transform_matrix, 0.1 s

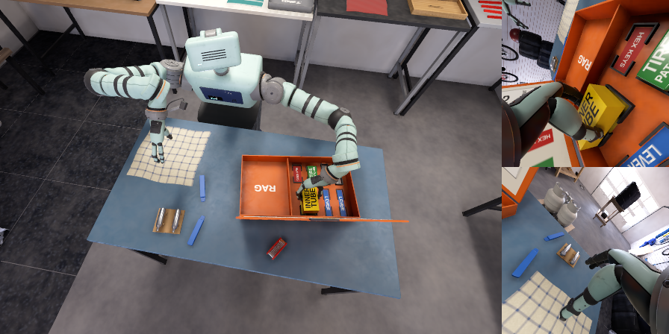R 557 -100 190, 0 0 -100, 100 0 0, 81, tips 13 -10 103, 18 89 104, 3 90 105. L 587 431 53, 34 15 -93, -15 98 10, 50, tips 12 -8 105, 17 -70 105, 3 -70 105. Base. Camera 961 256 879, -49 -7 -87, -17 99 2
right matrix: 0.000 1.000 -0.003 0.557 1.000 0.000 -0.002 -0.100 -0.002 -0.003 -1.000 0.190; gripper: 0.081; thumb: 0.013 -0.010 0.103; index: 0.018 0.089 0.104; middle: 0.003 0.090 0.105
left matrix: -0.930 -0.151 0.336 0.587 -0.107 0.984 0.145 0.431 -0.352 0.099 -0.931 0.053; gripper: 0.050; thumb: 0.012 -0.008 0.105; index: 0.017 -0.070 0.105; middle: 0.003 -0.070 0.105
base: 0.000 0.000 0.000

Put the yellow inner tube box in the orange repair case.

right matrix: 0.000 1.000 -0.003 0.557 1.000 0.000 -0.001 -0.100 -0.001 -0.003 -1.000 0.190
left matrix: -0.930 -0.151 0.336 0.588 -0.107 0.984 0.144 0.431 -0.353 0.098 -0.931 0.050; gripper: 0.035; thumb: 0.013 -0.028 0.102; index: 0.018 -0.056 0.103; middle: 0.003 -0.063 0.104
